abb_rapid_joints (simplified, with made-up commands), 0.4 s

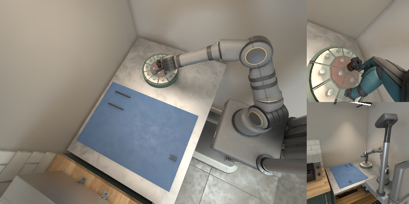R joints 42 42 49 93 -78 56 94, 571 -127 111, 1 0 -100, 59 -81 1, 38, tips 13 4 104, 10 73 105, 5 37 62. Torso joints 581. Base. Camera 342 320 855, 24 -28 -93, -90 -43 -10
MoveAbsJ [42.3,41.9,48.6,93.0,-78.4,55.9,93.9], v10, fine, tool0;
g_MoveTo 37.8;
Set_thumb [12.8,4.4,104.3];
Set_index [10.2,73.2,105.1];
Set_middle [5.4,36.5,61.9];
Set_torso [581.1];
Set_base [0.0,0.0,0.0];

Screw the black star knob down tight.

MoveAbsJ [40.2,46.5,49.4,86.3,-78.9,53.7,84.6], v80, fine, tool0;
g_MoveTo 35.5;
Set_thumb [12.5,4.3,104.3];
Set_index [14.0,70.0,105.5];
Set_middle [5.4,37.0,61.3];
Set_base [0.1,0.1,0.0];
